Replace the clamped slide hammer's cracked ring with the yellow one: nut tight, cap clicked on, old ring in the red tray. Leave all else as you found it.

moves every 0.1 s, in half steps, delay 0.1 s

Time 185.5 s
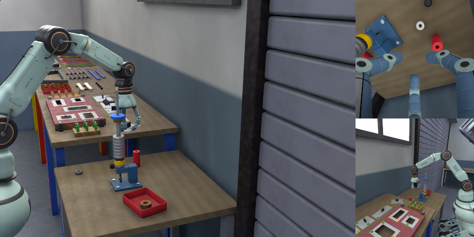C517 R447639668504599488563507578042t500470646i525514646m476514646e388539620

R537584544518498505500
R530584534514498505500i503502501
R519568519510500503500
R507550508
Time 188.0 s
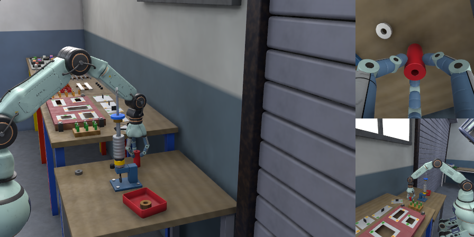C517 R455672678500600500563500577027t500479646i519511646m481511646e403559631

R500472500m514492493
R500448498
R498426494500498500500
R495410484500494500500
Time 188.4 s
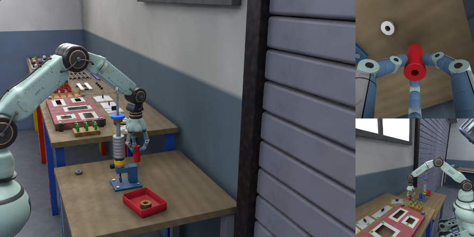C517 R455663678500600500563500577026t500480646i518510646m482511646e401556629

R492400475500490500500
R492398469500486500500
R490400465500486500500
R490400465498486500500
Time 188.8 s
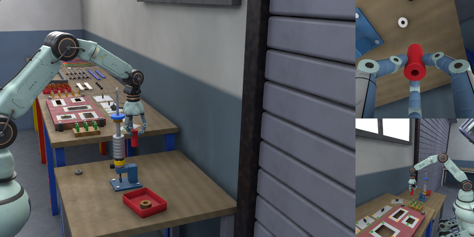C517 R453642672500600501556499583026t500480646i518510646m482511646e394544622

R490400465498486500500
R490400465500486502500
R490402467500486502500
R490400467500486500500
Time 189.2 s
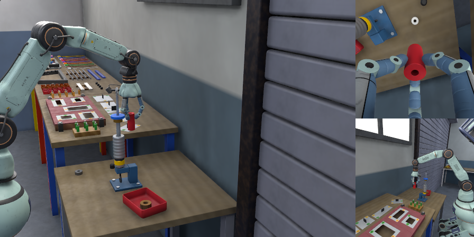C517 R451620664500600501548499588026t500480646i518510646m482511646e386534614

R490400465498486500500
R490400463498486502500
R490400465500486502500
R488400463500486500500
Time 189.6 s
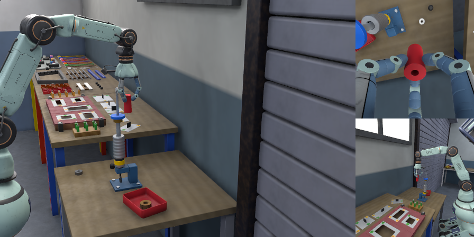C517 R448598657500600500538500593026t500480646i518510646m482511646e380528607

R489404459498486500500
R491408455498486500500
R489410451500486502500
R488414441500486502500
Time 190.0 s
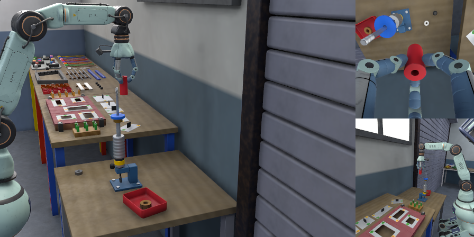C517 R446577647500600500527500596026t500480646i518510646m482511646e374525601

R488422435500486500500
R488436435498486500500
R490456441498490500500
R495484458500494500500
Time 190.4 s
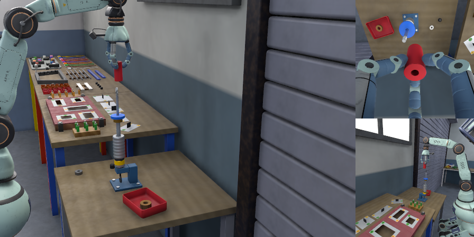C517 R443562634500600500517500599026t500480646i518510646m482511646e369522596

R496508472500496500500
R499524486
R500526496498498500500
R500518498
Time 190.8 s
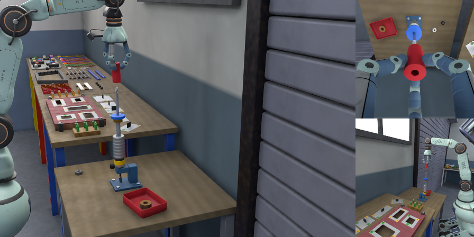C517 R442564628500600501515499599026t500480646i518510646m482511646e365520594

R500506500
Rm513491493
hold
hold
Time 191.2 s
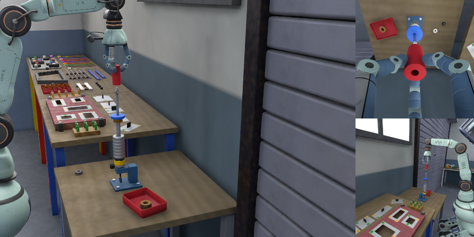C517 R442565628500600500514500599026t500479646i518510646m482511646e365520594

hold
R500502500
R500506500500500502500
R500510500498500504500
R502512500
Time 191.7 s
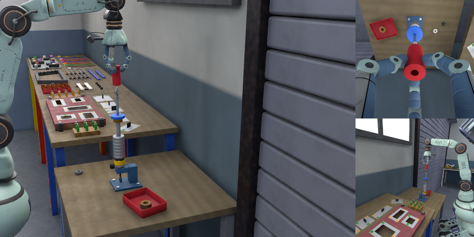C517 R442566628500600500514500599026t500479646i518510646m482510646e365520594

R500510500
R498508500
R500508500
R502510500
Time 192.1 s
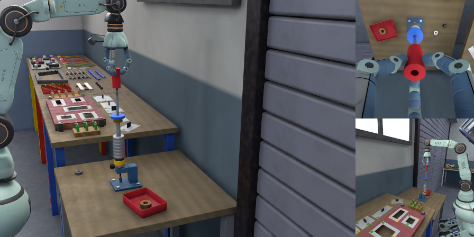C517 R442568628498600499514501599026t500479646i518510646m482510646e366521594

R500510500
R498506500
hold
hold
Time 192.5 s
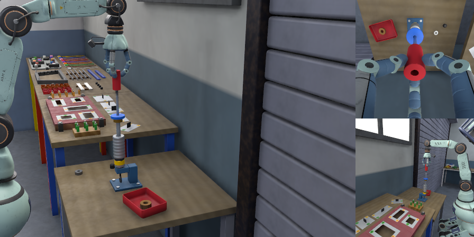C517 R442570628499600499514501599026t500479646i518510646m482510646e365520594

hold
R500510500
R500522500
R500542500
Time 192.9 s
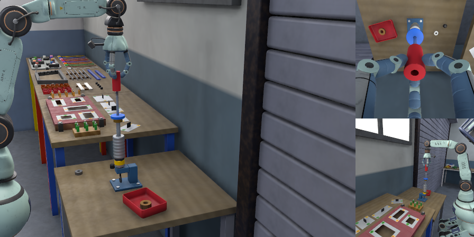C517 R442572628498600499514501599026t500479646i518510646m482510646e365520594

R500560500
R500570500
R500574500
R500566500
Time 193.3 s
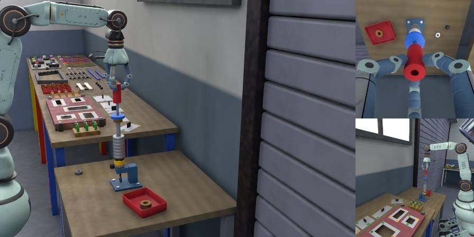C517 R442585628498600499514501599026t500479646i518510646m481510646e365520593

R500552500i486491493
R500536500
R500522500t500509496i489493494m510494495
R498510500500502500500t500503499i496498499m504498499
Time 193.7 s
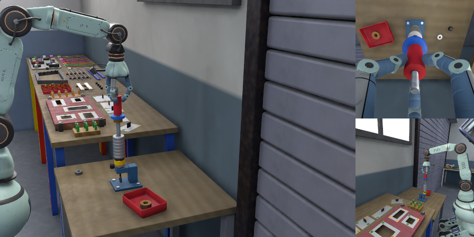C517 R442596628498600499514501599026t500479646i518510646m482510646e365521594

R500502500500504500500t500499500i501501500m499501500
Rt500497500i502502500m497501500
Rt500495500i504503500m496502500
Rt500493500i505503500m494503500
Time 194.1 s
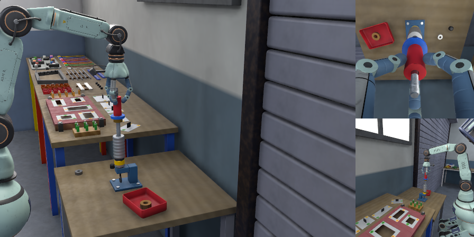C517 R442596628498600499516501599031t500477646i520512646m480512646e365521594

hold
R500496500m497502501
R500484500
R500468500
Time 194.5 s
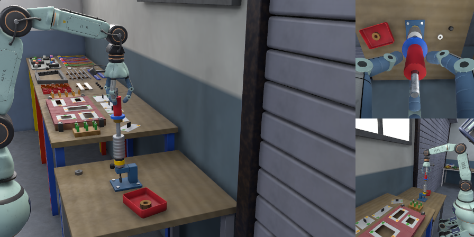C517 R442596628498600499516501599042t500471646i525514646m475514646e365521594

R500440500
R500418500
R500416504
R499430512500498500500
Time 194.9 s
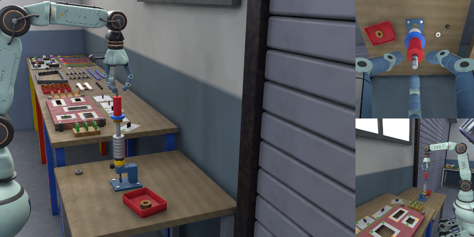C517 R442581628499600499516501599043t500470646i525514646m474515647e364520593

R496462530500496500500
R495496550500494500500
R494530570500488500500
R493556582500484500500
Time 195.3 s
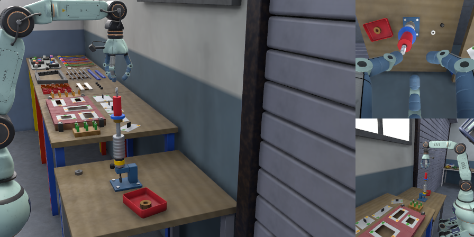C517 R441575636499600499512501599043t500470646i525514646m474515647e366521595

R493578578502484500500
R496588564502484500500
R497598550502482500500
R499604540502484500500
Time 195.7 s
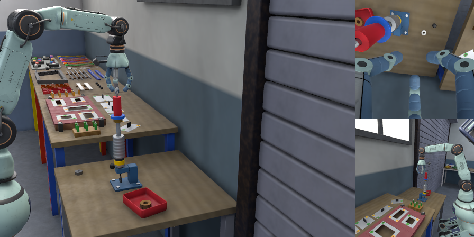C517 R440593652499600498500502600043t500470646i525514646m474515647e371524600

R502608530502484500500
R503608522502484498500
R503610518502486498500
R503608516502486500500
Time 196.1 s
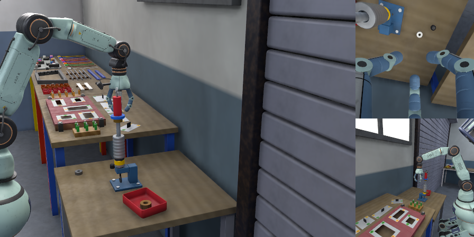C517 R441617658499600499487501599043t500470646i525514646m474515647e377527606

R503608514502486500500
R503610514500486498500
R503610514500484498500
R503610514502484498500
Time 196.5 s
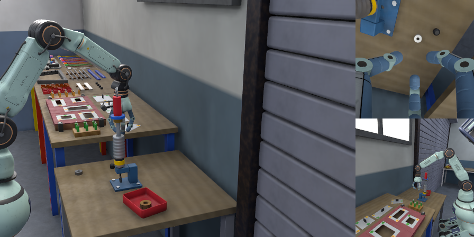C517 R442641662499600499477501597043t500470646i525514646m474515647e384533613

R503612514502486498500
R503608514500486498500
R501606512500488500500
R501592510502492500500
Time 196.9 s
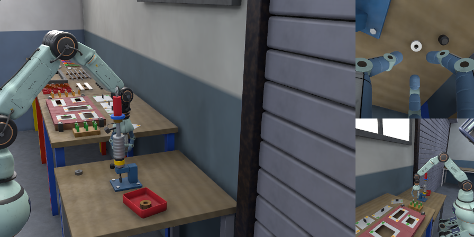C517 R442665665500600499466501594043t500470646i525514646m474515647e393543622

R502570504
R500540500
R500518500
R500506500
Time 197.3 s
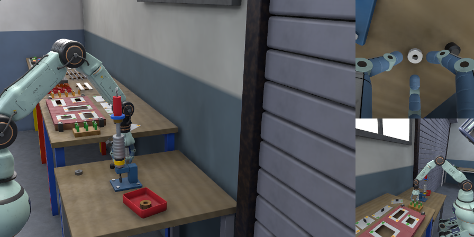C517 R442678666500600500463500593043t500470646i525514646m474515647e399552627

R500500500
hold
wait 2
R500506500
R500514500
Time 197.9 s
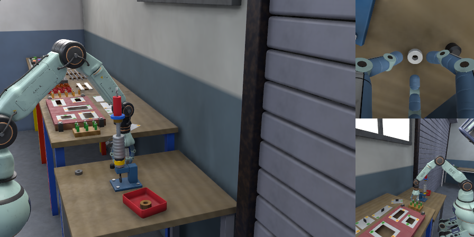C517 R443678666500600500463500593043t500470646i525514646m474515647e399552627

R500522500t500503499i496498499m505497498
R498526500t500502501i499499501m502499500
R498524500t500502500i497498499m504498499
R500516500t500500501i500500501m499500501
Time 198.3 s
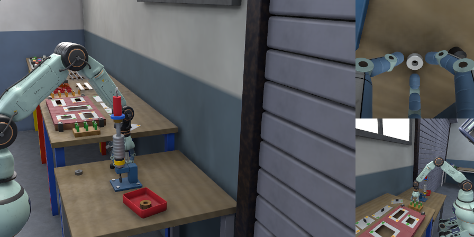C517 R442683666500600500463500593038t500472646i523513646m477513646e401554628

R500508500
hold
Rm498501501
Rt500505500i496498500m503498500
hold
Rm504498500
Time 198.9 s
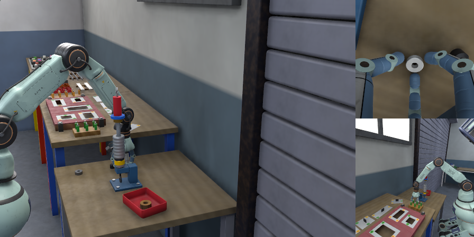C517 R442684666500600500463500593036t500473647i522513646m478513646e401555629

Rt500505500i496498500m504498500
Rt500505500i496498500
Rt500505500m504498500
Rt500502499i498499499m502499499
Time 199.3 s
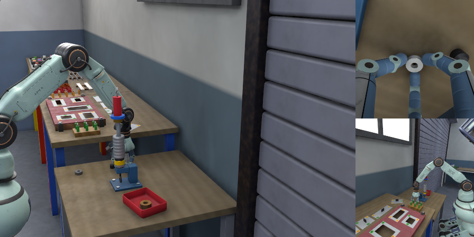C517 R442684666500600500463500593027t500478647i518510646m482511646e401555629

Rt500505498i494496497m506496497
Rt500508496i490494495m510494495
hold
hold
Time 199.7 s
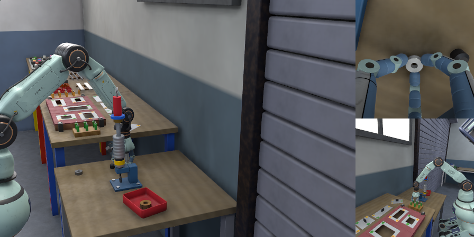C517 R442684666500600500463500593024t500479646i517509646m483510646e401555629

hold
R500492502
R500474500
R500444498500498500500
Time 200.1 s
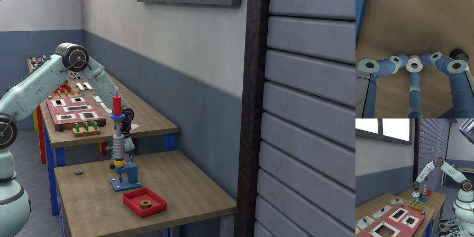C517 R442684666500600500463500593023t500480646i517509646m483510646e401555629

R500418496
R499402488500496500500
R497392482500494500500
R497392478500494502500
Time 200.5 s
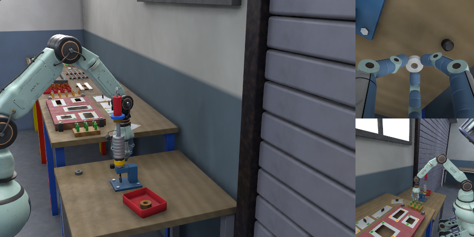C517 R442667665500600500462500592023t500480646i517509646m483510646e395545623

R499390478500494502500
R499394478498492500500
R497390478498492500500
R497392478500492502500
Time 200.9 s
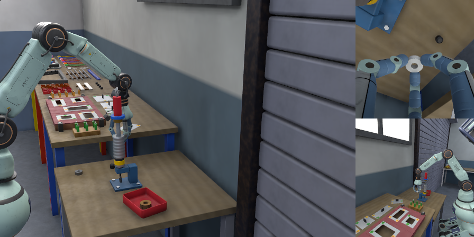C517 R442643660500600500457500590023t500480646i517509646m483510646e386534613

R499394478500492502500
R499394478498494500500
R498392476498494500500i490496495
R498392474500492500500
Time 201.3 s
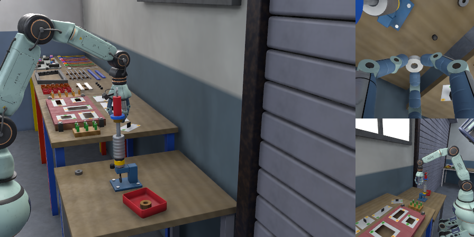C517 R441620655500600500452500588023t500480646i517509646m483510646e377527605

R500394472500492500500
R500394468500492502500
R502396462500492502500
R503402452498492500500
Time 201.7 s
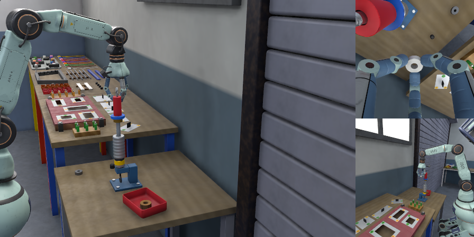C517 R441596648500600501447500585023t500480646i516509645m483510646e370523599

R504410442498492500500
R506424436500494500500
R508446438500494502500
R507478452
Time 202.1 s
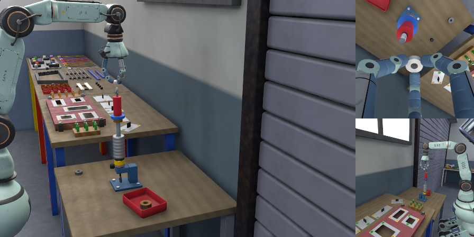C517 R441576636500600501442500582023t500480646i516509645m483510646e366521595

R506504468498498500500
R503522484
R500528494
R500520498
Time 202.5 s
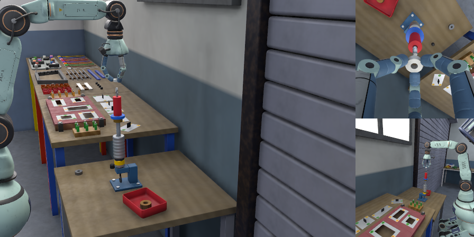C517 R442575628500600500440500580023t500480646i516509645m483510646e364520593

Ri491496496m508494495
hold
hold
hold
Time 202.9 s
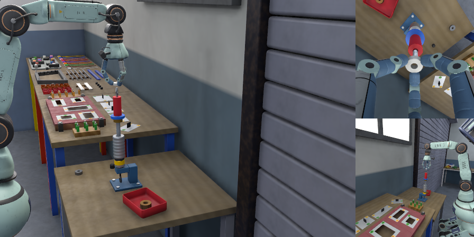C517 R442578628500600500440500580023t500480646i516510645m483509645e364520593

hold
R498504502
R498508502
R498510502
